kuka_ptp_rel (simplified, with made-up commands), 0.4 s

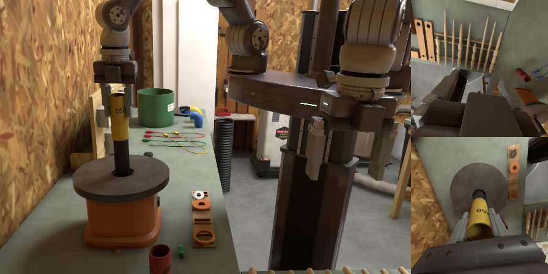R joints 13 36 0 106 0 38 -60, 458 -282 339, 0 0 -100, -72 69 0, 42. L joints 10 19 17 116 0 28 35, 387 248 334, 1 0 -100, 71 -70 0, 94. Torso joints 856. Base. Camera 882 388 541, -71 -63 -32, -67 74 3

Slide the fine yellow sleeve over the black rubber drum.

R: PTP_REL {A1 0.00, A2 0.30, A3 0.23, A4 -0.06, A5 -0.02, A6 -0.50, A7 0.02}
R: GRIP(40.2)
L: PTP_REL {A1 0.10, A2 -0.08, A3 0.02, A4 0.10, A5 0.06, A6 -0.06, A7 -0.15}
